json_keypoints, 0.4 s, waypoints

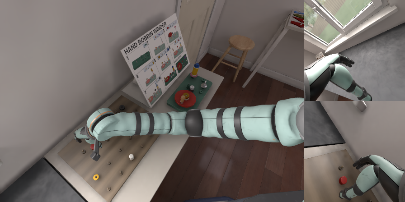R 600 -373 58, 0 0 -100, 93 -38 0, 70, tips 13 -1 104, 19 81 105, 5 83 105. L 538 159 318, 0 0 -100, -100 0 0, 81, tips 13 10 103, 18 -89 104, 3 -90 105. Base. Camera 402 -136 612, -7 -60 -79, -100 8 3
{"right": {"points": [600.4, -373.9, 177.5, 558.3, -356.3, 57.7, 641.8, -390.6, 57.3], "thumb": [13.0, -1.2, 104.1], "index": [19.5, 80.7, 105.5], "middle": [4.9, 82.7, 104.9]}, "left": {"points": [537.9, 158.4, 438.4, 487.2, 158.7, 318.5, 587.8, 158.7, 318.2], "thumb": [12.8, 10.3, 103.3], "index": [17.8, -89.0, 104.3], "middle": [3.4, -89.5, 105.3]}, "base": [0.0, 0.0, 0.000]}

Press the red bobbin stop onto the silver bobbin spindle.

{"right": {"points": [600.7, -373.2, 175.1, 575.8, -362.6, 55.2, 624.6, -382.7, 54.9], "thumb": [13.0, 18.4, 104.5], "index": [19.8, 61.9, 105.3], "middle": [4.9, 62.7, 105.1]}, "left": {"points": [537.9, 158.5, 438.4, 487.2, 158.8, 318.5, 587.8, 158.8, 318.2]}}
